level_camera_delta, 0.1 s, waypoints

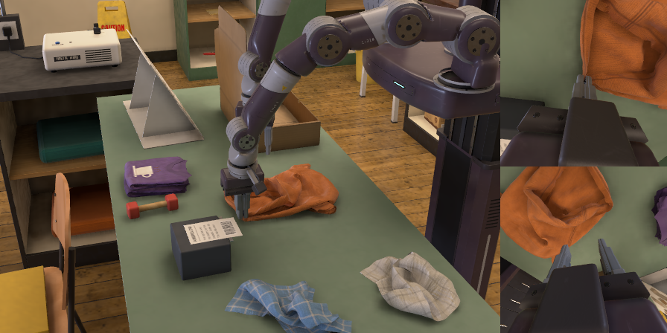R 8 694 1425, 1 100 1, -99 1 14, 54. L -28 788 1263, -3 99 13, 96 -1 27, 3. Base. Camera 815, 0 47 89, 100 1 0

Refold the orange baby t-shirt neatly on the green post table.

R498503497500514500498 L500499499503500500499 B500501500
